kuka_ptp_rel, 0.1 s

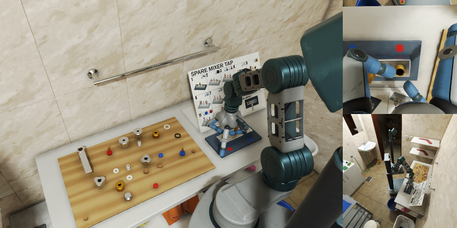R joints 122 -77 20 120 0 39 -57, 213 -375 60, 0 0 -100, 98 22 0, 28, tips 0 -23 127, 124 0 138, 0 23 127, -123 0 138. Torso joints 595. Base. Camera 55 463 916, 34 -66 -67, -88 -47 2

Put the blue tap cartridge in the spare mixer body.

PTP_REL {A1 -0.10, A2 0.12, A3 -0.61, A4 -0.11, A5 0.00, A6 0.73, A7 -0.02}
GRIP(27.9)
